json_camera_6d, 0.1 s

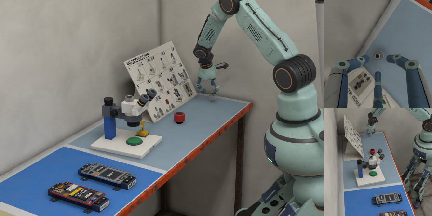R 233 -97 2540, 19 67 71, -36 73 -58, 47, tips 0 -32 146, 27 15 147, -27 15 147. Base. Camera 1683, -1 -93 -37
{"arm": {"position": [0.233, -0.097, 2.540], "rotation": [0.911, 0.145, -0.385, -0.362, 0.726, -0.584], "gripper": 0.047, "thumb": [0.000, -0.032, 0.146], "index": [0.027, 0.015, 0.147], "middle": [-0.027, 0.015, 0.147]}, "base": [0.000, 0.000, 0.000]}

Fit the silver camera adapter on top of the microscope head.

{"arm": {"position": [0.240, -0.079, 2.552], "rotation": [0.911, 0.142, -0.386, -0.361, 0.727, -0.584], "gripper": 0.047, "thumb": [0.000, -0.031, 0.146], "index": [0.028, 0.015, 0.147], "middle": [-0.027, 0.015, 0.147]}, "base": [0.000, 0.000, 0.000]}
